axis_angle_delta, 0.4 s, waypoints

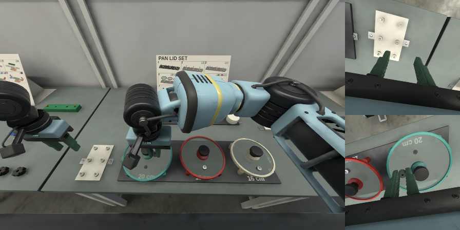R 355 59 133, 0 -1 -100, 6 100 -1, 14. L 380 370 126, 0 0 -100, 2 100 0, 52. Base. Head 0 46. Camera 179 0 496, 70 0 -72, 0 -100 0

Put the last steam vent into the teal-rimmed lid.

right position: -1.5 4.1 -2.9; rotation: 0.15 -0.15 0.98 2.1; gripper: 0.0
left position: 0.0 0.0 0.0; rotation: -0.82 -0.57 0.00 0.1
base: 0.0 0.0 0.0
